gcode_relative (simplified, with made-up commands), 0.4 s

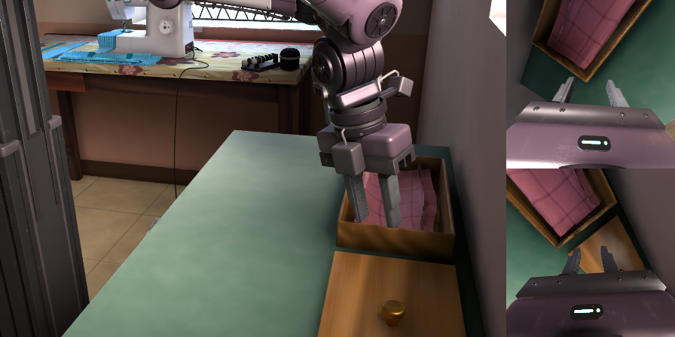R 510 -90 83, 24 3 -97, 84 -51 19, 38. L 454 201 95, 18 0 -98, -85 -50 -16, 61. Base. Camera 514 -738 428, -23 88 -41, 97 25 -1

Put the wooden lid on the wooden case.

T1 G91 G1 X7.2 Y-42.3 Z-3.1 A5.2 B-0.8 C-18.8 S45.3
T2 G91 G1 X-29.5 Y4.2 Z5.7 A-3.2 B0.6 C19.4 S78.2
